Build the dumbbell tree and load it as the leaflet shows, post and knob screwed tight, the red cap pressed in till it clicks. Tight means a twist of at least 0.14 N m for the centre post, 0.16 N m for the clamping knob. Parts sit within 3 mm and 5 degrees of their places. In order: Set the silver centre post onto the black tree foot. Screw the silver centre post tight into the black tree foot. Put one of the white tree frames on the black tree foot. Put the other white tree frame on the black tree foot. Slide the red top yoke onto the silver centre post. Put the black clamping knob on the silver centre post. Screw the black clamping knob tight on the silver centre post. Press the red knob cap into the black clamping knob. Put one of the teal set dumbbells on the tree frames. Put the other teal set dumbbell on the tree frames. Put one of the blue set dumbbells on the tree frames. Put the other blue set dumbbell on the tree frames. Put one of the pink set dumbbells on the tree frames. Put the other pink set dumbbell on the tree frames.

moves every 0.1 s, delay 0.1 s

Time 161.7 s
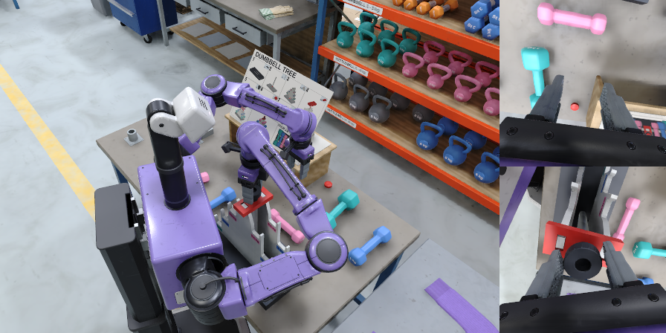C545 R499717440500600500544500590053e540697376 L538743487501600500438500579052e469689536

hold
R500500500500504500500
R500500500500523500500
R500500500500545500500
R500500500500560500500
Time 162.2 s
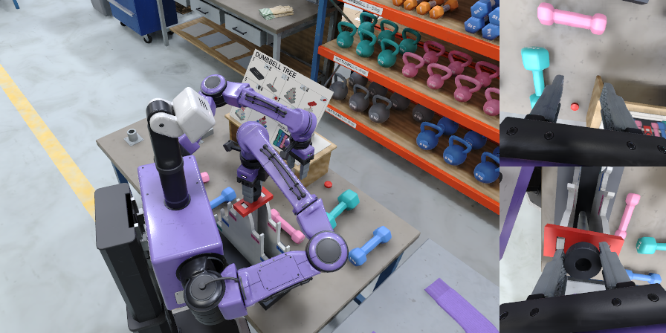C545 R499717440500600500557500582045e540696375 L538743487501600500438500579052e469689536

R500500500500564500500e494469484
R500500499500565500500
R499500499500565500500
R499500499500565500500e488468484
R499500499500564501500
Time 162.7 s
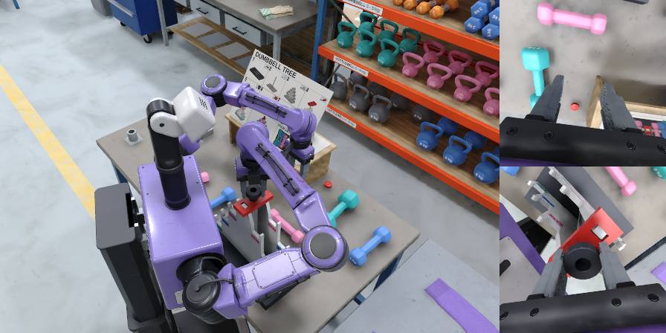C545 R499717440500600500600500495045e536682368 L538743487501600500438500579052e469689536

R499500499500564501500
R498500499500565500500
R498500500500565500500e478468487
R498500500500565500500
R498500500501565500500
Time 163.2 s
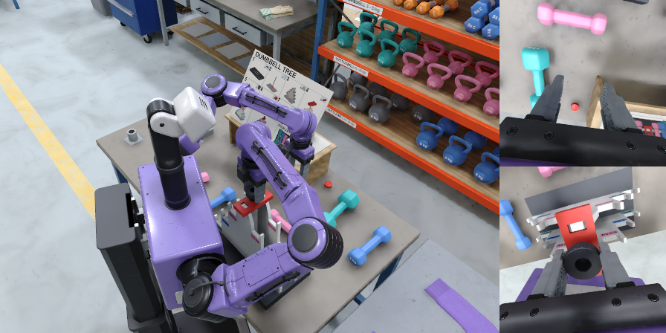C545 R499717440500600500548500412045e528667361 L538743487501600500438500579052e469689536

R498500500501565500500e472471491
R498500500500565500500
R498500501500565500500
R498500501501565500500
R498500501501565499500e466479497
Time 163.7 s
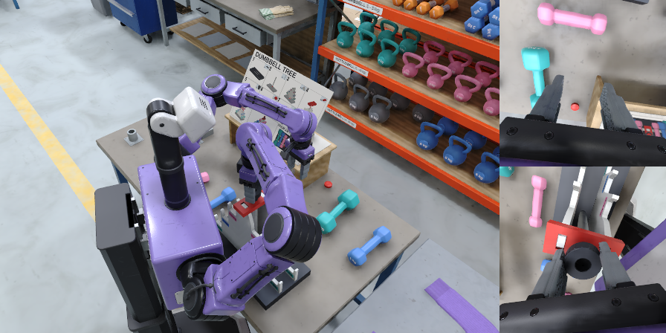C545 R499717439500600500449500414045e515654358 L538743487501600500438500579052e469689536

R498500501500564499500e477487499
R498500502500564500500e487493500
R499500502500565499500e493496501
R499500502500565499500e499499501
R499500502500565499500e501500501
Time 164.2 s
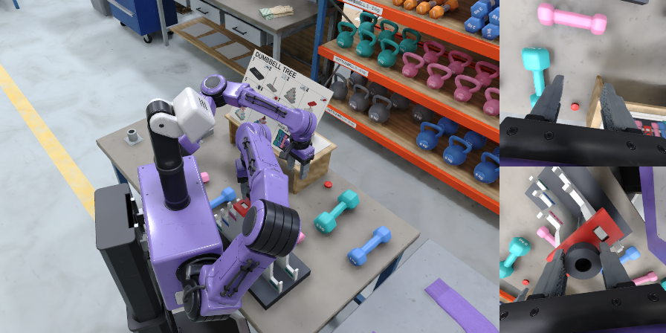C545 R499717439500600500400500498045e505648357 L538743487501600500438500579052e469689536

R499500502500565499500e499499501
R500500502500565499500e500500501
R500500502500565500500e499500501
R500500501500564500500e498499501
R500500501500561500500e498499501
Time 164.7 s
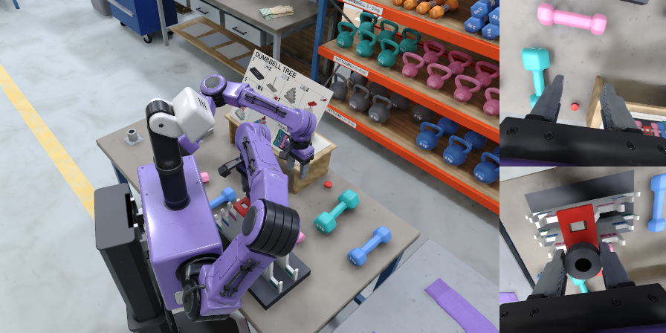C545 R498718439500600500447500585045e505648357 L538743487501600500438500579052e469689536

R500500501500542500500e500500501
hold
R501500501500505500500
hold
hold
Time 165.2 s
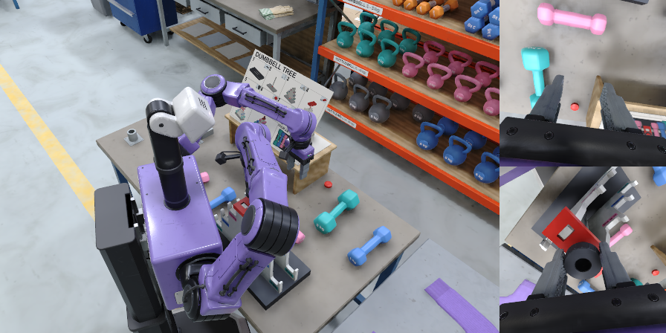C545 R498718440500600500492500600045e504647357 L538743487501600500438500579052e469689536

R500500501500500500500
hold
hold
hold
R501500500500499500510
hold
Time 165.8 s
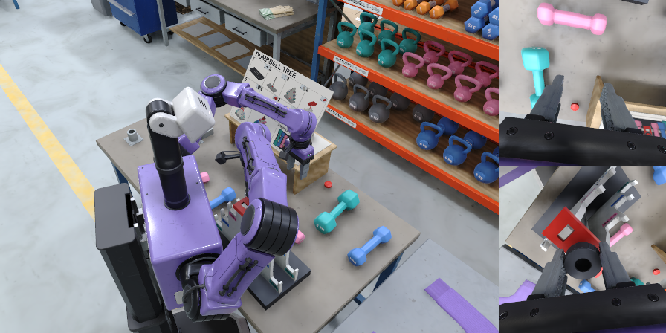C545 R498718440500600500493500600045e504647357 L538743487501600500438500579052e469689536

R500500500
hold
R499500500500498500500
R499500500500480500500
R500500500499458500500e525514502
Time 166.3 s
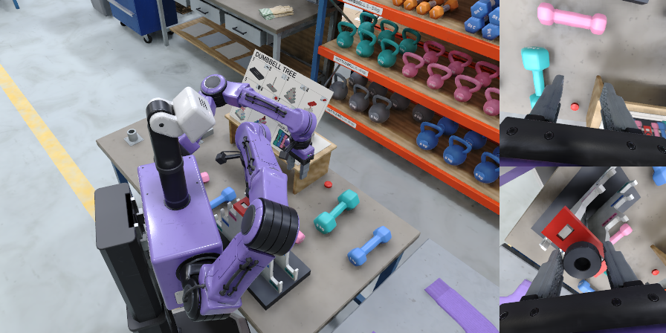C545 R499718440500600500491500600055e504647357 L538743487501600500438500579052e469689536

R500500500500442500500
R501500500500437500500e536525504
R501500500500435500500
R500500500500435500500e533529507
R499500500500435500500e531531508
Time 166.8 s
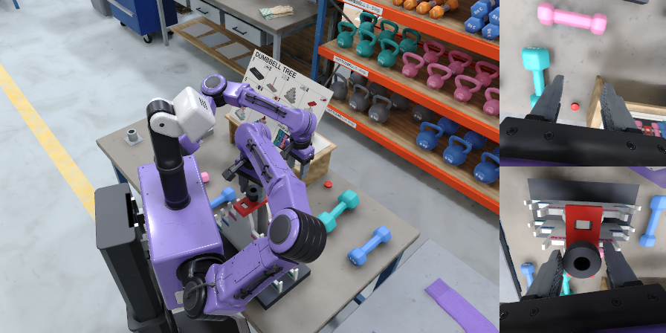C545 R499717440500600500416500554055e517656358 L538743487501600500438500579052e469689536

R500500500500435500500
R500501500500435500500e526532511
R500500500500436500500e524533513
R499500500500436500500
R499500500500435499500e519534515
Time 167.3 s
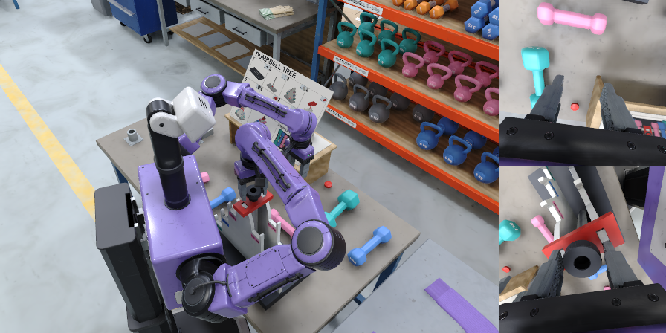C545 R499717440500600500410500456055e530670362 L538743487501600500438500579052e469689536

R499501500500435499500
R500501500500435500500e514535517
R500500500500436500500
R500500500500435500500e509534517
R500500500500435500500
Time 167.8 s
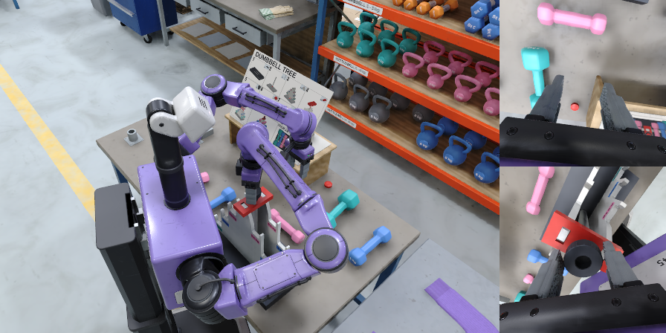C545 R499717440500600501491501400055e538686369 L538743487501600500438500579052e469689536

R500501500500435499500e503517510
R500500500500436499500e500504504
R500500499500436499500e500500500
R499500499500435500500e500500500
R499500500500435500500e500500500
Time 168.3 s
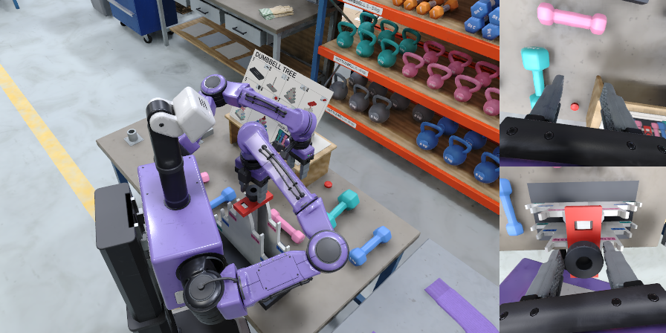C545 R499718440500600500580500441055e539693373 L538743487501600500438500579052e469689536

R500500500500435500500e500499499
R500500500500435500500e500500500
R500500500499435500500e500499500
R500500500499435500500e500500501
R500500500500435500500e500505504
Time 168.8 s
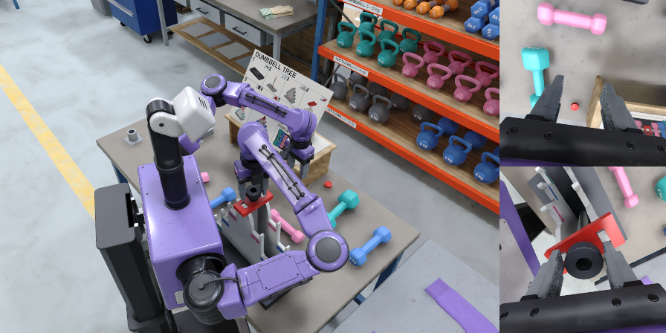C545 R499718440500600500592500538055e539693373 L538743487501600500438500579052e469689536

R500500500500436500500
R500500499500453500500
R500500500500475500500
hold
R500500500500499500479
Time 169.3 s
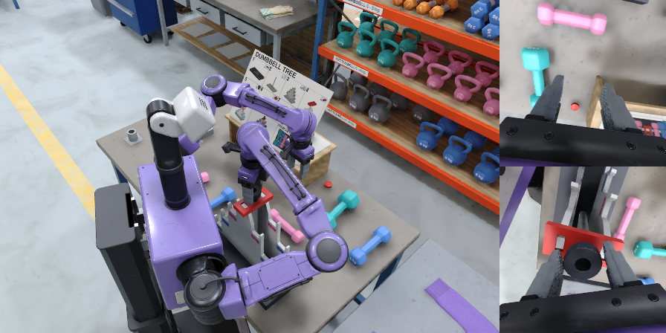C545 R499718440500600500544500590055e540697375 L538743487501600500438500579052e469689536

hold
hold
hold
R500500500500502500500
R500500500500519500500
R500500500500541500500
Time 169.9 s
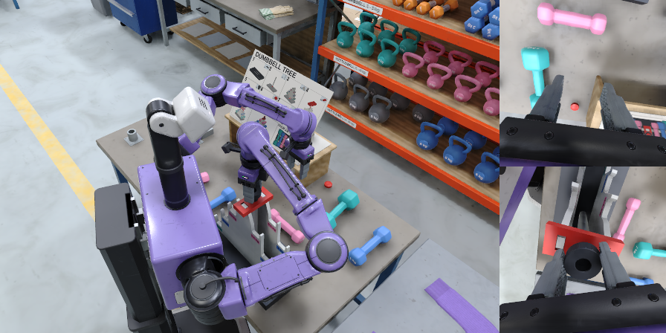C545 R499718440500600500544500590045e540697375 L538743487501600500438500579052e469689536

R500500500500558500500e496474487
R500500500500564500500
R500500499500565500500
R500500499500564500500e490467483
R499500499500564500500
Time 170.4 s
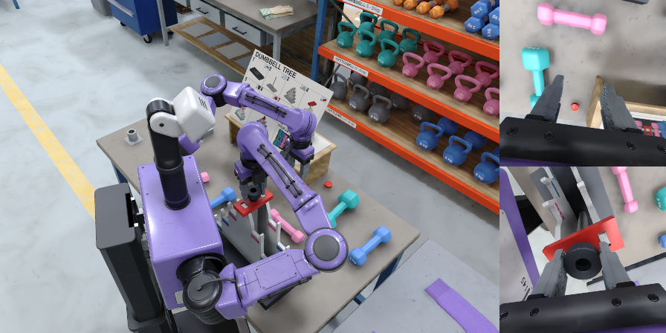C545 R499718440500600500596500529045e538686369 L538743487501600500438500579052e469689536

R499500499500565500500
R499500499500565500500e482466485
R498500499500565500500
R498500499500565500500e479469488
R498500499500565500500
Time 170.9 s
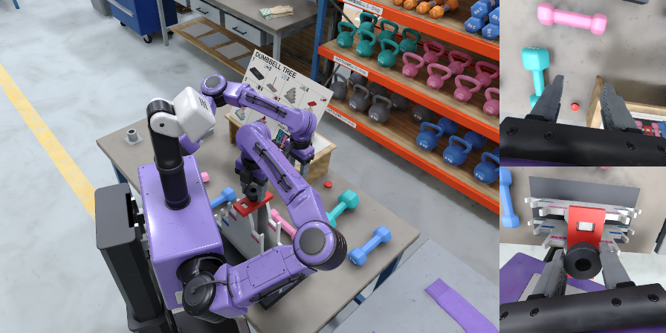C545 R499718440500600500575500434045e530670362 L538743487501600500438500579052e469689536

R498500500500565500500
R498500500500564500500e471471491
R497500500500564500500
R497500500500565500500
R497500501500565500500e465474496
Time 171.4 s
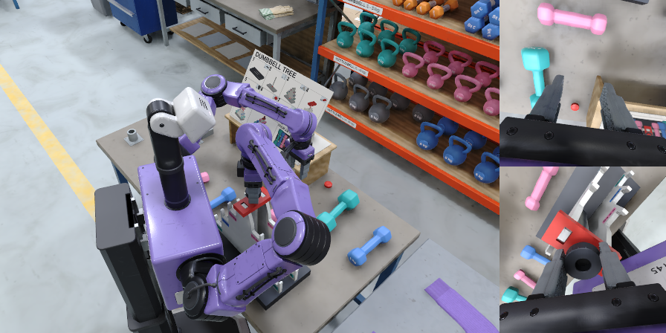C545 R499718439500600500482500402045e518657358 L538743487501600500438500579052e469689536

R498500501500565500500
R498500501500565500500e474484499
R498500502500565500500e484491500
R498500502500565500500e497498501
R499500502500565500500e500500501
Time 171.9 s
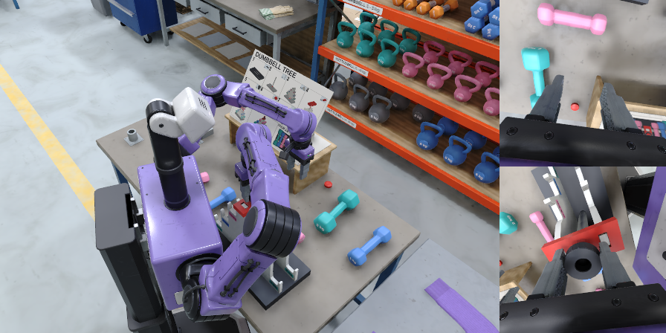C545 R499718439500600500407500464045e505648357 L538743487501600500438500579052e469689536

R499500502500565500500e500500501
R499500502500565499500e502501501
R499500502500565500500e501501501
R500500502500564500500e500500501
R500500502500564500500e498499501
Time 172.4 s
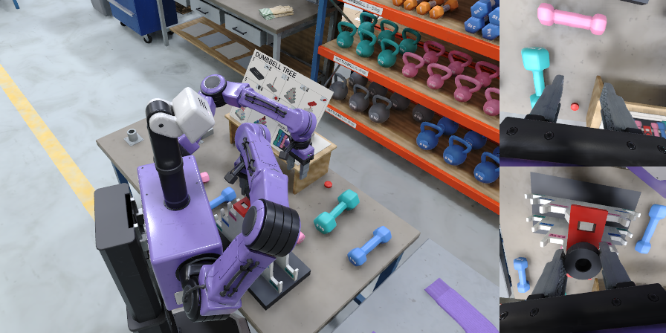C545 R499718439500600500421500562045e505648357 L538743487501600500438500579052e469689536

R500500501500563500500e500500501
R500500501500547500500e499499501
R501500501500525500500
hold
hold
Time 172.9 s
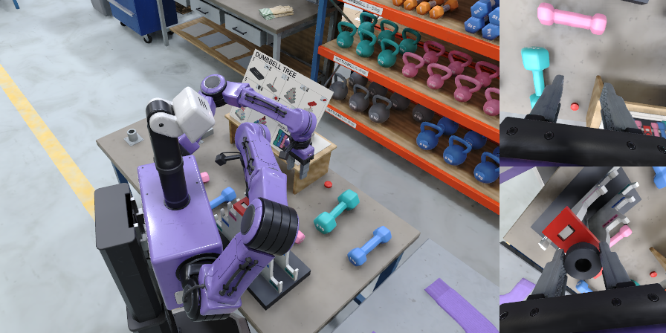C545 R498718440500600500491500600045e504647358 L538743487501600500438500579052e469689536

hold
R501500501500499500510
hold
hold
hold
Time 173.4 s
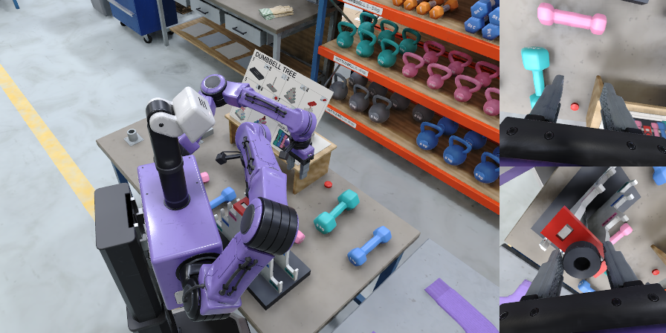C545 R499718440500600500492500600055e504647358 L538743487501600500438500579052e469689536

R499500499500498500500
R499500499500481500500
R499500499500459500500e525515501
R500500500500442500500
R501500500500436500500e537526504
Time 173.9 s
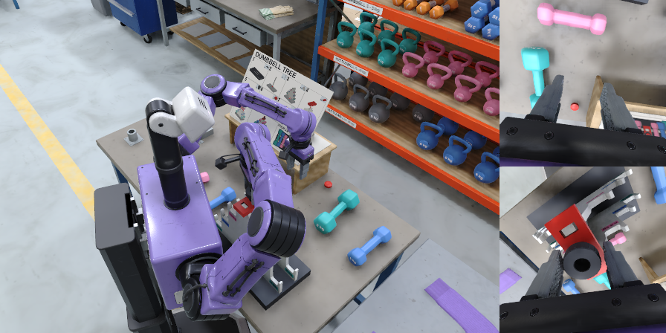C545 R498718440500600500462500592055e508649357 L538743487501600500438500579052e469689536

R501500500500435500500
R500500500500435499500e533529507
R499500500500435500500
R499500500500435500500e529532510
R500500500500436500500
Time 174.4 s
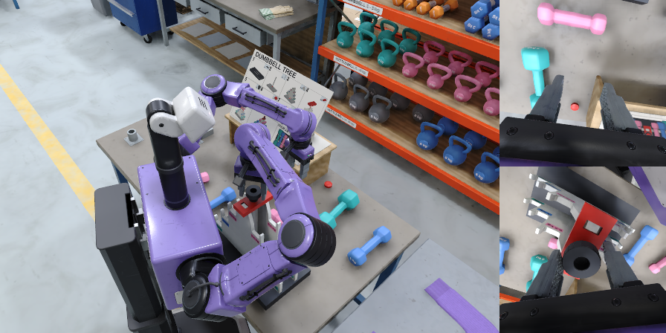C545 R498718440500600500401500515055e523661359 L538743487501600500438500579052e469689536

R500501500500436500500e524533513
R500501500500436499500e522534514
R499500500500435499500
R500500500500435499500e516535516
R500500500499435500500
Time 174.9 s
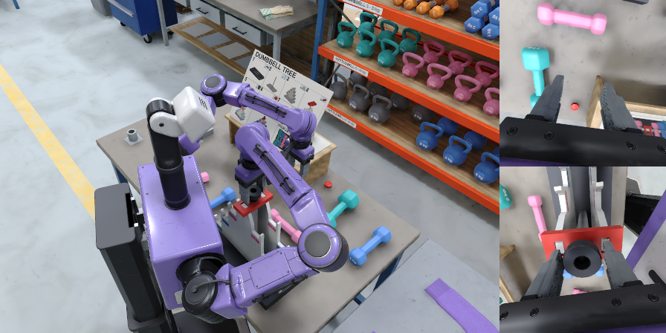C545 R499718440500600501435501424055e534676364 L538743487501600500438500579052e469689536

R500500500499435500500e511534518
R500500500500435500500
R499500500500435500500
R499501500500436500500e503518510
R499501500500436500500e501509506
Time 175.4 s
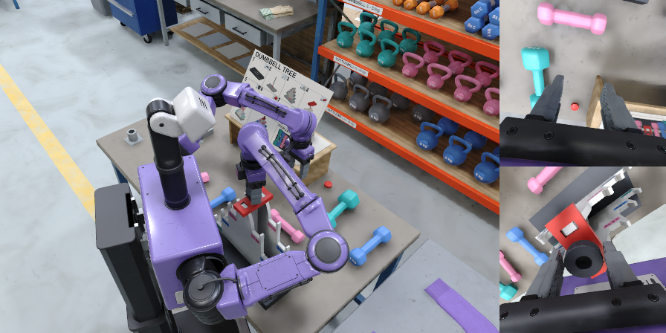C545 R499718440499600500532501405055e539691372 L538743487501600500438500579052e469689536

R500500500500436500500e500503503
R500500499500435500500e500500500
R500500499500435500500e500500500
R500500500500435500500e500498499
R500500500500435500500e500499500
